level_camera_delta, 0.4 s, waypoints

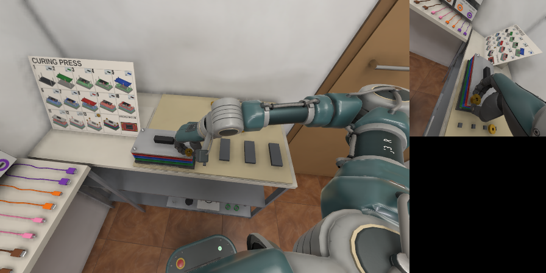R -53 463 279, 0 100 0, -92 0 39, 19, tips 15 31 124, 24 65 125, 6 65 125, -10 40 58, -21 40 52. Base. Head -17 53. Camera 570, 0 80 59, 100 0 0

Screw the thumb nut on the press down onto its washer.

R499499499500592500485t501510497i499492498m500493498r500501499l500500500 E500500
